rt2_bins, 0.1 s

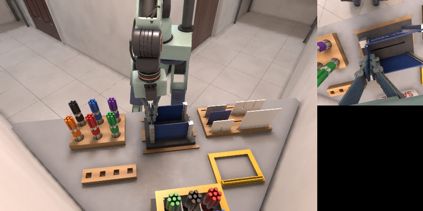R 471 37 117, 0 0 -100, -25 97 0, 2. Base. Camera 887 119 625, -68 -9 -73, -13 99 0

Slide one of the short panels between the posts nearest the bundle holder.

0 128 128 128 128 128 128 224 128 128 128
